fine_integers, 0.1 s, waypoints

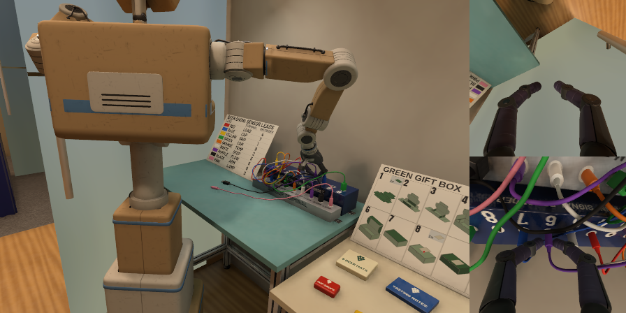R 259 -620 953, 44 -36 -82, 68 73 5, 14, tips 0 -15 145, 0 15 146. L 342 198 1130, 33 10 -94, -27 96 1, 20, tips 0 18 146, 0 -18 147. Base. Camera -833 -297 1352, 96 2 -29, 3 -100 3
25899,-62022,95253,9590,23650,-2303,1403,0,-1532,14508,0,1530,14603,34225,19804,112997,-3794,27723,767,2035,0,1850,14619,0,-1846,14673,0,0,0

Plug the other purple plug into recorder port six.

25195,-61304,97397,9593,23644,-2316,2524,0,-2084,14674,0,2017,14690,34123,19844,113042,-3786,27685,766,2136,0,1933,14625,0,-1881,14603,3,3,3
